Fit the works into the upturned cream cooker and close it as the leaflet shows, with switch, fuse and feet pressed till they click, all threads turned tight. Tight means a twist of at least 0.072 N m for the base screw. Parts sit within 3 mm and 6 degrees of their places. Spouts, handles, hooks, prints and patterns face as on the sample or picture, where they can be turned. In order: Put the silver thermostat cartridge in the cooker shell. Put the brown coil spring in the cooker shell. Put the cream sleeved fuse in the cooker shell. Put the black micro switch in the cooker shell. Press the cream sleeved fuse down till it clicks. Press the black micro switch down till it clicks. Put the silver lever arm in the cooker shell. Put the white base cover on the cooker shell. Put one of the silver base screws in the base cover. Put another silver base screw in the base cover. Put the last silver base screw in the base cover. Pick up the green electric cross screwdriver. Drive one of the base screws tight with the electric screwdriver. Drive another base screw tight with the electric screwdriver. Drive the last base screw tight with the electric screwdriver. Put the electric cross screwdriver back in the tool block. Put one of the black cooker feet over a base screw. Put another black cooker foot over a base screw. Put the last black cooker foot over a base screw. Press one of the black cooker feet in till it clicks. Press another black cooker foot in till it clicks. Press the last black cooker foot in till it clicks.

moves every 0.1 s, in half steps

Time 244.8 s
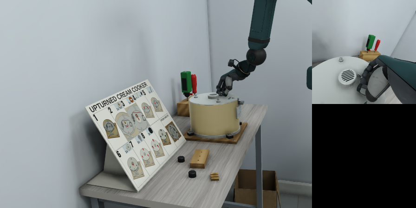C514 R563585595454588492479497598000t518536606i519554608m507544566e615457553

Rt500503499i500497499m500500499
Rt500501500i500499500m500500499
Rt500499500i500501500m500500501
Rt500496500i500504500m500500501
Rt500494500i500506500
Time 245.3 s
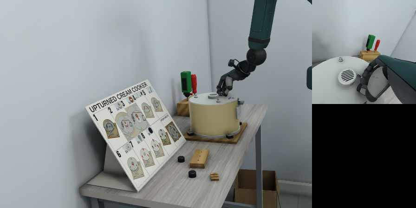C514 R564585595454588492479497598000t518535606i519555608m507544566e615457553

Rt499491502i499510500m500500504
Rt499492502i499510499m500500506
Rt499494501m500500506
Rt498495501i499500500m500500504
hold
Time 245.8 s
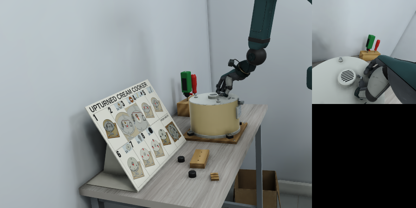C514 R564585595454588492479497598013t518527606i518566607m507544572e615457553

hold
Rt498498500m500500501
Rt498499500i500499500
hold
Rt498500501
hold
Rt498501501
R500500500500500502500
R500500500499502504500t498500501
R500500500501504504500t499500501
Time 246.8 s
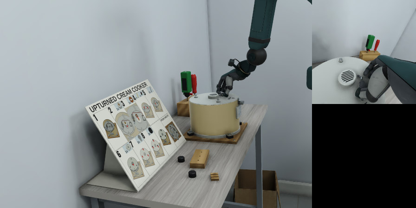C514 R564585595452588493480497598011t516527606i518563608m507543574e615457553

R500500500501504506500
R498500500501504506500
R498502502499504506500t500500501
R498502502499504506500
R498502502501504506500
